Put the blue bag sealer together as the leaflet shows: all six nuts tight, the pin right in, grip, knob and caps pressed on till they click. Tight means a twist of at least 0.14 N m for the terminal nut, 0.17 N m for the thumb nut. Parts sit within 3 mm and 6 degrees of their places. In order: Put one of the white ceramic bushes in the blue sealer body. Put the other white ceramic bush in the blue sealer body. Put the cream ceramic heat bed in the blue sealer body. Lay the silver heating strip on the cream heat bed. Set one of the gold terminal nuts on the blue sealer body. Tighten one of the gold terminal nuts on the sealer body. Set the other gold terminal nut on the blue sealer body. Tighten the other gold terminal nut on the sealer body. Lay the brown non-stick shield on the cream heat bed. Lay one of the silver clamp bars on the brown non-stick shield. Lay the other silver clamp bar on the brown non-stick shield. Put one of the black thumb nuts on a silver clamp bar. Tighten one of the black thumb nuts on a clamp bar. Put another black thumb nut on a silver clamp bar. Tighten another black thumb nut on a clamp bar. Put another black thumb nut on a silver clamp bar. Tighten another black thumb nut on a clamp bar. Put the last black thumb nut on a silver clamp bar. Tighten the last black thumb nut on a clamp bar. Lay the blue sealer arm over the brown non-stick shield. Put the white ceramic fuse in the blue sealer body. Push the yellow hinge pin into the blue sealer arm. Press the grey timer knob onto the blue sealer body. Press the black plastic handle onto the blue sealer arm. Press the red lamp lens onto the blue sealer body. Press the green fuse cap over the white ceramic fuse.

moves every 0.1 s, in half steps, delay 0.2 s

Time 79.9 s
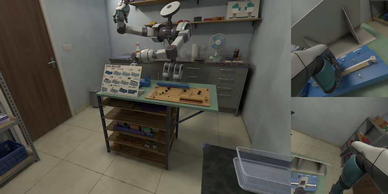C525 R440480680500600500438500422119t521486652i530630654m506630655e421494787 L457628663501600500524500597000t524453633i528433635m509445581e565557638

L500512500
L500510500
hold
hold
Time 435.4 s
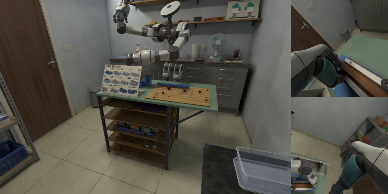C525 R440480680500600500438500422119t521486652i530630654m506630655e421494788 L441624663499600499571500430014t521459653i534425654m508424654e569560637

L499498502499482497500t500489497i499507498m500504498
L499498502498464499500t500495498i500503499m500502499e524488483
L499496502499448502500t501500500i500499500m500501500
L499494502501440503500t501500500m500499500e537504485
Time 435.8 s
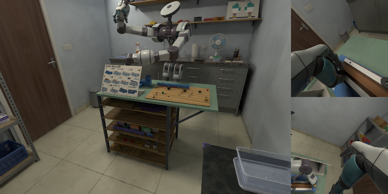C525 R440480680500600500438500422119t521486652i530630654m506630655e421494788 L441623663501600500573499432014t520459653i534425654m508424654e569559637

L500496500501434503500t501500500i500498500
L499500502500432500500t500501500m500498500
L498500499499432502500t500502500i500497500m500497500
L497500501499428502500t500504500i500497500
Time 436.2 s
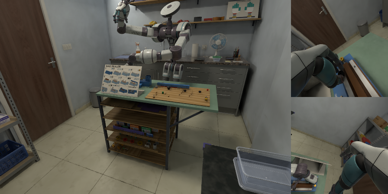C525 R440480680500600500438500422119t521486652i530630654m506630655e422494788 L441623663500600500595500468016t521460653i534424654m508423654e576559634

L501502503497424501500
L501500503497416501500t501502500
L501500503497410501500e462538537
L498502504496404498500
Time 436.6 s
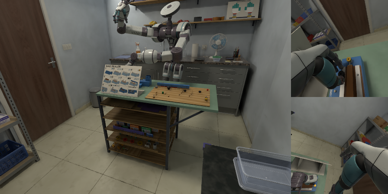C525 R440480680500600500438500422119t521486652i530630654m506630655e421494788 L441623663500600501598499521023t521464653i534420654m508420654e577563635

L498502504496398498500e425534561
L497504505496396498500
L498504504495400497500e413526578
L500504504495410496500
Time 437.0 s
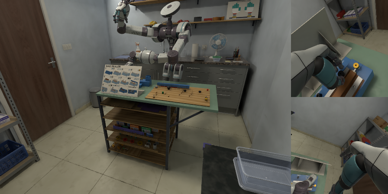C525 R440480680500600500438500422119t521486652i530630654m506630655e422494788 L441623663499600502561499579023t521464653i534420654m508420654e567572645

L499502502495430496500
L499502502497462496500
L502502501
hold
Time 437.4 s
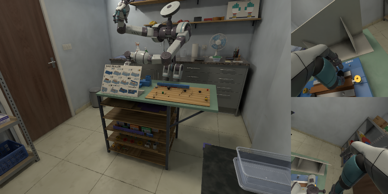C525 R440480680500600500438500422119t521486652i530630654m506630655e421494788 L440623663499600501501499600023t521464653i534420654m508420654e552577660

L502502501499500497500
hold
hold
Lt500498500i500502500m501501500
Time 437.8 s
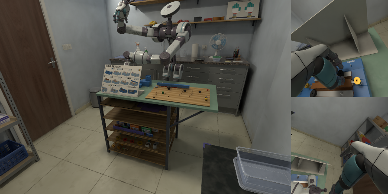C525 R440480680500600500438500422119t521486652i530630654m506630655e421494788 L441624663500600500496500600023t521464653i534420654m508420654e550577662

Lt500496500i500504500m501504500
Lt500496500i500504500
Lt500496500i500504500m500499500
Lt500496500i500499500
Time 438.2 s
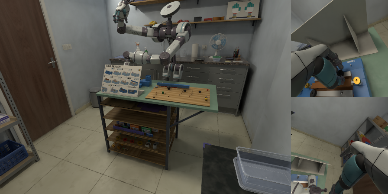C525 R440480680500600500438500422119t521486652i530630654m506630655e421494788 L440624664500600500496500600020t522462653i534422654m509421654e550577662

Lt500497499i499501499m499502499
Lt501493498i499504499m499506499
Lt501495498i499505499
L501500498500504500500t500494498i499505499e504494491
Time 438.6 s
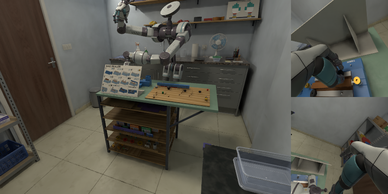C525 R440480680500600500438500422119t521486652i530630654m506630655e421494788 L441624664500600500496500600017t522459653i534423654m509421654e550577662

L501502498500516500500t500493498e514494480
L501504498500532500500i499505499
L503504499502552501500t500495499i500503499m500502499
L503502499502570501500e562484441
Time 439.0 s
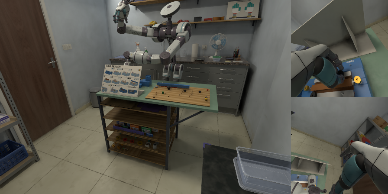C525 R440480680500600500438500422119t521486652i530630654m506630655e421494788 L441624663500600499504501600014t522459653i533424654m508424654e551576660

L504502497503586499500
L502502496503596499500e579470430
L502502496504598502500t500496499m501501500
L502500496504596502500
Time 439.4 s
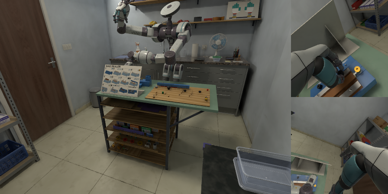C525 R440480680500600500438500422119t521486652i530630654m506630655e422494788 L441624663501600499555500583015t522459653i534425654m508424654e562573649

L502502496504586502500e551466456
L500502496504576502500
L499502497504570502500
L499502497504566502500
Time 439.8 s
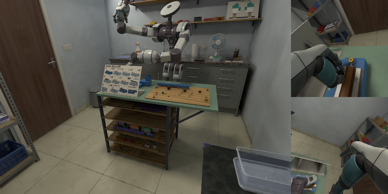C525 R440480680500600500438500422119t521486652i530630654m506630655e421494788 L441623663501600498595499531015t522460653i534425654m509424654e575566637

L499502497504562500500
L499502497503560499500
L498502499503562499500
L500502500503562499500
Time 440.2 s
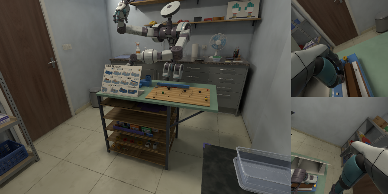C525 R440480680500600500438500422119t521486652i530630654m506630655e421494788 L441623663501600499599499484015t522460653i534425654m509424654e577559633

L500502500503562499500
L500502500503554499500
L500502500503530499500
hold
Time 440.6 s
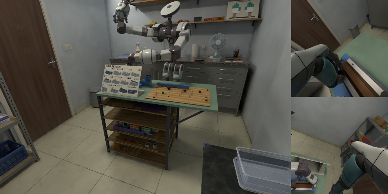C525 R440480680500600500438500422119t521486652i530630654m506630655e421494788 L441623663500600499582499443015t522460653i534425654m509423654e573558635

L500502500500502500500
Lt498496499i499502500
hold
L500502500500494500500t499497500i500501500
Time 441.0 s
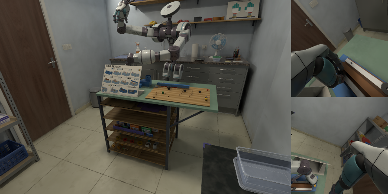C525 R440480680500600500438500422119t521486652i530630654m506630655e421494788 L441623663500600500577500436015t522460653i534425654m509423654e570559636

L499502502500480500500t500499500m500501500e512490490
L499500502500464500500t501500500i500500499m500499500
L500498500500450500500t501500500i500499500e527502486
L500498500500440500500t501501500i500498500m500498500
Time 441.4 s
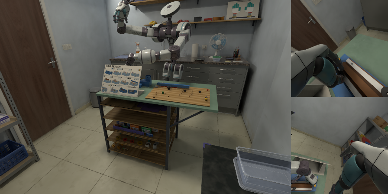C525 R440480680500600500438500422119t521486652i530630654m506630655e421494788 L441623663500600500583500444016t521461653i534425654m509423654e571558636

L498498499499436502500i500498500
L498496499499434502500t501503500i500497500m500498500
L499500502499430502500
L499500502497424501500t500502500i500498500
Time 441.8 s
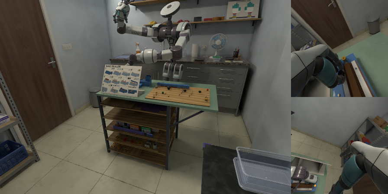C525 R440480680500600500438500422119t521486652i530630654m506630655e421494788 L441623663501600500599499485019t522462653i534423654m509421654e576558633

L499498502497418501500
L498498504497410501500i500499500e467538535
L500502504496404500500
L498502504496402500500e434534557
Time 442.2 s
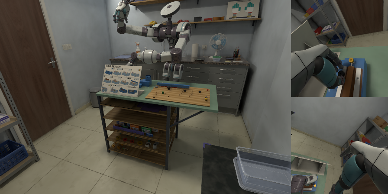C525 R440480680500600500438500422119t521486652i530630654m506630655e421494788 L441623663500600501591499541023t522464653i534420654m509420654e576565636

L498504504496402498500
L498502504496402498500e415526574
L498504504495410496500
L497502501495424496500
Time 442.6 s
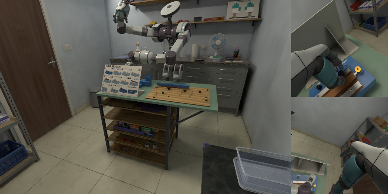C525 R440480680500600500438500422119t521486652i530630654m506630655e422494788 L441623663499600502541499591024t522464653i534420654m509420654e564573647

L499502502497452496500
L501502503
hold
L501498498498500499500
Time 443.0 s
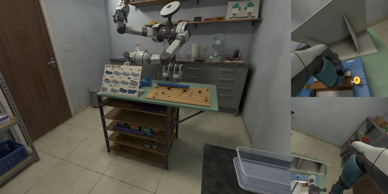C525 R440480680500600500438500422119t521486652i530630654m506630655e421494788 L441624663500600501496499600024t522464653i534420654m509420654e551577660

L500500500t499499500m500501500
Lt499495500i500503500m500504500
Li500504500m500505500
Lt500495500i500504500m500505500
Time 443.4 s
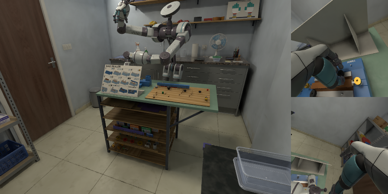C525 R440480680500600500438500422119t521486652i530630654m506630655e422494788 L441624663500600500496500600023t521463653i534420654m509420654e551577661

Lt500499499i500499500m500501499
Lt501494498i499501499m499503498
Lt501489497i499504499m499505498
Lt501485496i499506499m499507498
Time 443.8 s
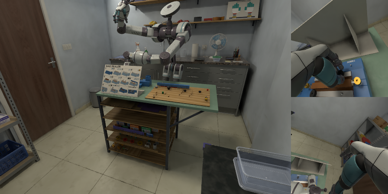C525 R440480680500600500438500422119t521486652i530630654m506630655e421494788 L441624663500600500496500600018t521461653i534422654m509423655e550577661

Lt501490497i499504499m500505498
L501500498500512500500t501491498e510492485
L501500498500528500500
L501500498500550500500
L503500499503570499500t500489497i500504499e558484441
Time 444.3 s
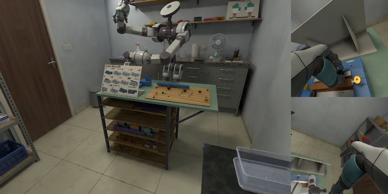C525 R440480680500600500438500422119t521486652i530630654m506630655e421494788 L441624663500600499502500600016t522459653i533423654m509424654e551576660

L503498499503586499500t500487496i500505499m500505498
L502498496502598501500t500487496m500506498e580470428
L502498496502602501500t500486496i499506499
L500498496504600502500m500507498e568462442
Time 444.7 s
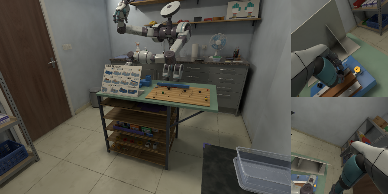C525 R440480680500600500438500422119t521486652i530630654m506630655e421494788 L441624663502600499553500585014t521459653i534424654m509424654e562573649

L500500496504590502500
L500500496504580502500
L499502497504572500500t500489497i499504499m500504499
L499502497504568500500t500490497i499503498
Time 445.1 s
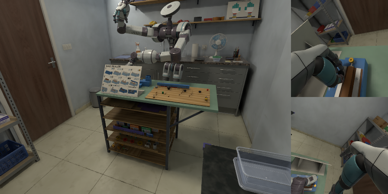C525 R440480680500600500438500422119t521486652i530630654m506630655e422494788 L441623663501600498595499531013t521459653i534425655m509425654e574565637

L499502497504566502500t499492498i499503499m500503499
L498502499504564502500
L498502499504564500500t499494499i500502500m500502499
L498502499503566499500
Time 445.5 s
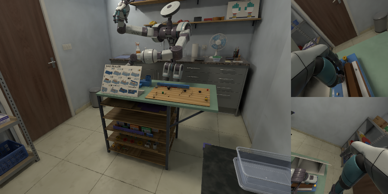C525 R440480680500600500438500422119t521486652i530630654m506630655e422494788 L441623663500600499598499482014t521459653i534424654m509425655e577559633

L498502499503566499500
L498502499503564499500
L500504500503544499500e465500516
L499504502
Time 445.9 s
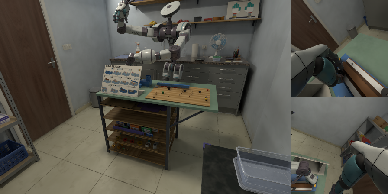C525 R440480680500600500438500422119t521486652i530630654m506630655e422494788 L441623663500600499579500439015t521459654i534424655m509424654e572558635

hold
hold
L499502502498484499500t499495498
L498502504498464499500t500498500i500501500m500501500
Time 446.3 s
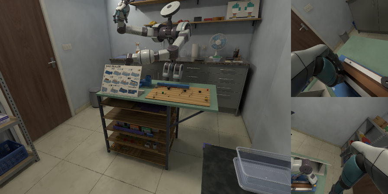C525 R440480680500600500438500422119t521486652i530630654m506630655e421494788 L441623663500600500570500429015t521459654i534424655m509424654e568558637

L499502502499448497500t501500500i500499500m500499500
L499502502499438497500t501500500e529498485
L499502502498432499500t501500500i500498500m500499500
L499502502498432499500t501501500i500498500m500499500
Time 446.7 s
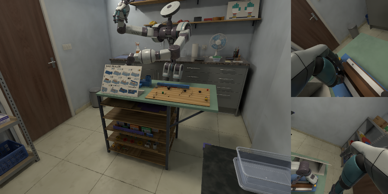C525 R440480680500600500438500422119t521486652i530630654m506630655e421494788 L441623663502600499587498451017t520461654i534424655m509423655e571557635

L498500499499432497500t501502500i500497500m500498500
L498500499499428497500t501505500i500496500m500495500
L497500501497420496500t501504499i500498500m500497500
L499500502497412496500t500502499m500499500
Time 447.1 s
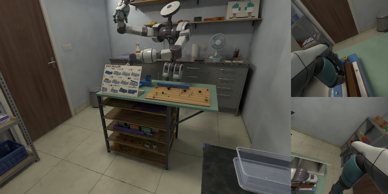C525 R440480680500600500438500422119t521486652i530630654m506630655e421494788 L441623663505600501600495500021t521463654i534421655m509421655e575557633

L499502502500406496500e462528532
L499504502500400496500t500499500
L499502502500404496500e441524547
L499504502500416496500
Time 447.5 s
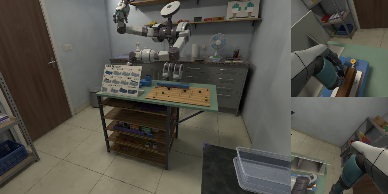C525 R440480680500600500438500422119t521486652i530630654m506630655e421494788 L441624663506600506579491561026t521465653i534419655m509419655e570563638

L498502499499440497500
L500504500497472496500
L502502501496492498500
L500498500
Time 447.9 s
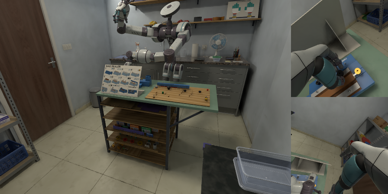C525 R440480680500600500438500422119t521486652i530630654m506630655e421494788 L441624663504599511538489592025t521465653i534419655m509419655e560568647

hold
Lt500497500i500504500m500504500
Lt500495500i500505500m500505500
Lt500495500i500506500m500505500
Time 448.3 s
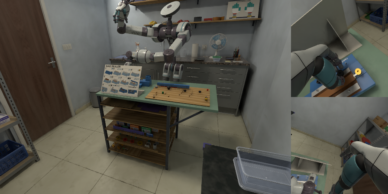C525 R440480680500600500438500422119t521486652i530630654m506630655e422494788 L441624663504599509537490593025t521465653i534420655m509419655e559568648

Lt500495500i500506500m500501500
Lt500495499i499503499m499503499
Lt502483495i498507497m499509496
Lt502477492i498510496m499512495
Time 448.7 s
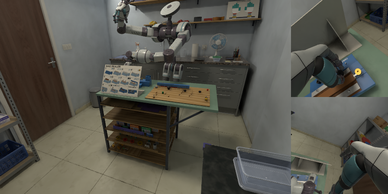C525 R440480680500600500438500422119t521486652i530630654m506630655e421494788 L441624663504600509537490593017t521461654i535425655m509423655e559568648

Lt502479492i498511496
L498502499500508500500t503479493i498512496m499512495
L498502499500520500500
L498502499500536500500t503478492i498512496e520486477
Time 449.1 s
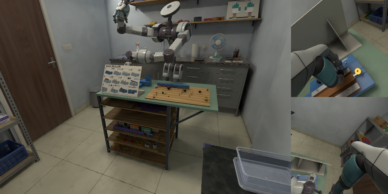C525 R440480680500600500438500422119t521486652i530630654m506630655e421494788 L441624663504599509537490592013t521458653i534425654m509424654e559568648

L498502499500554500500t503474491i497514496m500512495
L498500499502572501500t503473490i497514495m500513494
L498500499503586499500t503470488i497516494m500514493e544474461
L498502499502590501500m500514494
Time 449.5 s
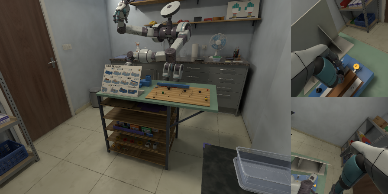C525 R440480680500600500438500422119t521486652i530630654m506630655e421494788 L441624663507599507564490576013t521459653i534426655m508425654e563565644

L500502500502586501500
L500502500502578501500
L500504500504570502500e512480486
L502506501504550502500t504481493m498516493
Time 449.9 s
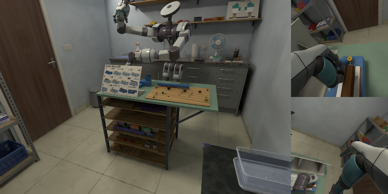C525 R440480680500600500438500422119t521486652i530630654m506630655e421494788 L441624663511599501597489523010t520456652i534426655m509425655e570560637

hold
L501506498501506503500
Lt506479491i497515495m500516491
hold
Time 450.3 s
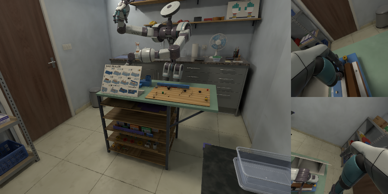C525 R440480680500600500438500422119t521486652i530630654m506630655e421494788 L441623663511599499599489494001t519449650i534428654m508426656e571556635

L503508499
hold
hold
hold
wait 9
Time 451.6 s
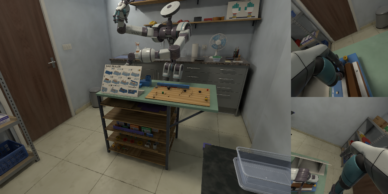C525 R440480680500600500438500422119t521486652i530630654m506630655e421494788 L440623663510599499599490494001t520450650i534429654m509427655e571557635

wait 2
L502506501501486498500t504478491
L502506501501470498500t504484494i497510496m499511494
L502504501500452500500t502499499i499501498m500502497
L503504499500438500500t502512502i500492500m501494499
L503504499500424500500t502515503i500491501m501492501e486520515
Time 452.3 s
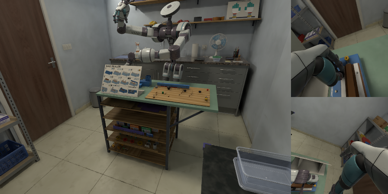C525 R440480680500600500438500422119t521486652i530630654m506630655e421494788 L440623663511599500599489508002t520450651i534429654m508428654e571557635

L502506501500414500500t501517503i500491501m501491501
L501508503497410501500t501514503i499496501m500496501e464526533
L499502502497412501500t500504501i499500500m500499500e454524540
L499500502497422501500t500498500i500501500m500501500
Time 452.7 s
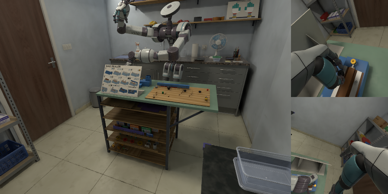C525 R440480680500600500438500422119t521486652i530630654m506630655e421494787 L441624663509599508579488560026t521465653i534419655m509419654e568562638

L501506503496436498500
L500504500496462498500
hold
hold
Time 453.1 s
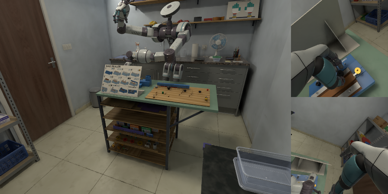C525 R440480680500600500438500422119t521486652i530630654m506630655e421494787 L440624663504599510539489591026t522466654i534419655m509419654e560567646

hold
hold
hold
hold
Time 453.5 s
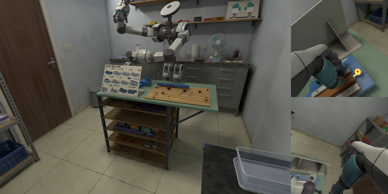C525 R440480680500600500438500422119t521486652i530630654m506630655e421494788 L441624663504599509537490592026t522465654i534419655m509419654e559567648

hold
L502500501
hold
hold
L500502500
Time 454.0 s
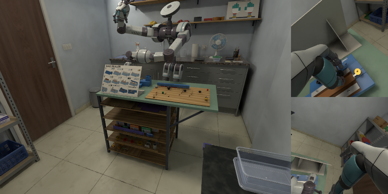C525 R440480680500600500438500422119t521486652i530630654m506630655e421494788 L441624663504600509537490592026t522465654i534419655m509419654e559567648

Lt500496500i500504500m500503500
Lt500494500i500506500m500505500
Li500506500m500505500
Lt500499500i500506500m500501500
Lt500494498i499503499m500503499
Lt501482494i498508497m499508496
